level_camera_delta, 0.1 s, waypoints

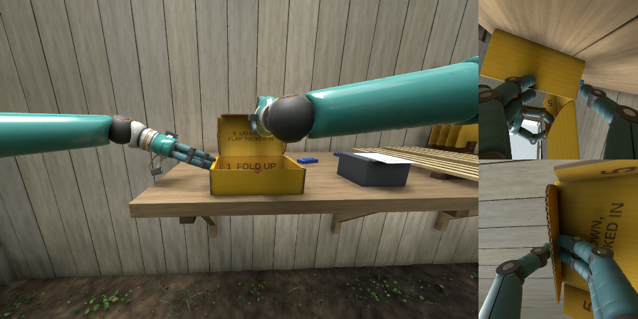R 55 -12 493, -11 -4 99, -1 100 4, 1, tips 0 -12 146, 12 6 147, -12 6 145. L -90 115 441, 91 39 10, -21 24 95, 60, tips 0 39 146, 12 -38 146, -12 -39 147. Base. Head 3 14. Camera 172, 0 24 97, 100 0 0

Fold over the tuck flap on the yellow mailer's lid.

R500488492468500498503t500497499i500503500m500503500 L499516499502500504485t500501500i500500500m500508501 B500500500 E502500
